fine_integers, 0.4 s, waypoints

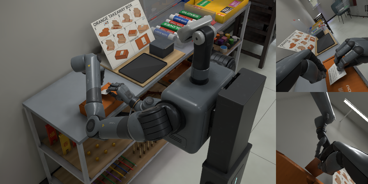R 567 -50 904, 94 2 -34, 34 2 94, 0, tips 17 41 123, 24 54 124, 6 52 124, -13 46 121. L 628 -43 936, 1 -3 -100, -20 98 -4, 0, tips 15 -38 123, 24 -49 124, 6 -50 124, -13 -51 121. Base. Camera -379 865 2002, 49 -59 -65, -78 -62 -2
56749,-5007,90372,14416,14857,10276,0,1712,4052,12289,2411,5385,12396,560,5154,12411,-1252,4644,12052,62754,-4325,93602,-3179,31146,-562,0,1545,-3818,12350,2363,-4889,12433,560,-4996,12413,-1294,-5114,12095,0,0,0

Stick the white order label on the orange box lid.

56162,-5040,88455,14523,14906,10256,0,1883,5192,11862,2400,4799,12209,560,4509,12063,-1271,4668,11989,62483,-4467,91306,-3177,31147,-562,0,1614,-4110,12282,2363,-5083,12431,560,-4966,12403,-1345,-5178,12095,-2,0,2
